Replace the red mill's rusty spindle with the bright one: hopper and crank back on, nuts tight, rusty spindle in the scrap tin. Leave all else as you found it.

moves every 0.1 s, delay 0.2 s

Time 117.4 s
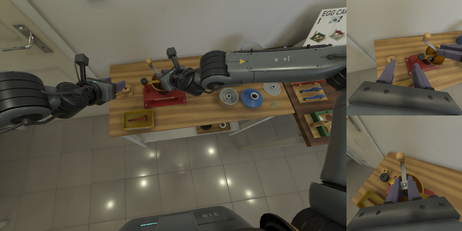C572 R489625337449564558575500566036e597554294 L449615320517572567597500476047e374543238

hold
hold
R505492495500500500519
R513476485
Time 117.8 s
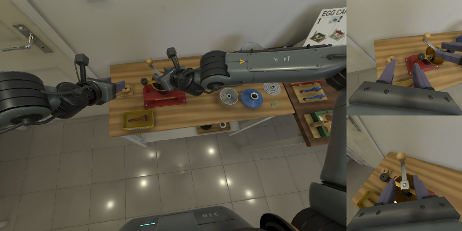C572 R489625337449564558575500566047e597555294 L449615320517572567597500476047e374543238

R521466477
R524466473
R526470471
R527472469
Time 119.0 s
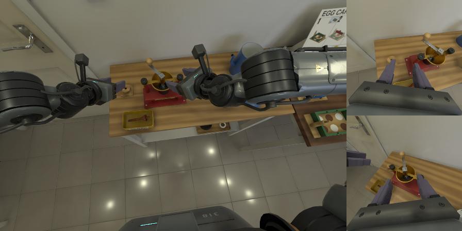C572 R505604318449564558575500566066e614543282 L449615320517572567597500476047e374543238

hold
hold
hold
hold
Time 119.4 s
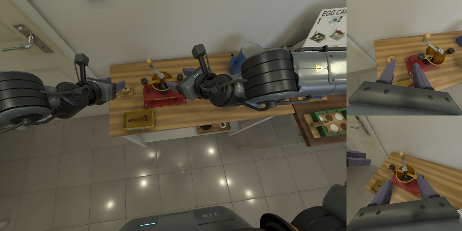C572 R505604318449564558575500566066e614543282 L449614320517572567597500476047e374543238

hold
hold
hold
hold
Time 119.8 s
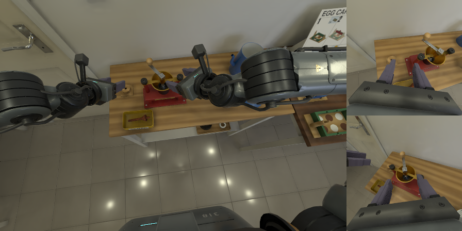C572 R505604318449564558575500566066e614543282 L449614320517572567597500476047e374543238

hold
hold
hold
hold
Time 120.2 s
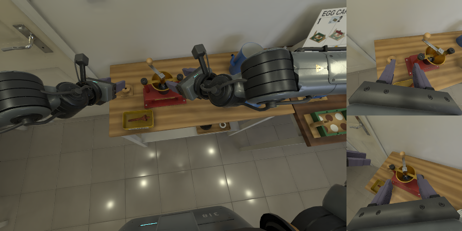C572 R505604318449564558575500566066e614543282 L449614320517572567597500476047e374543238

done
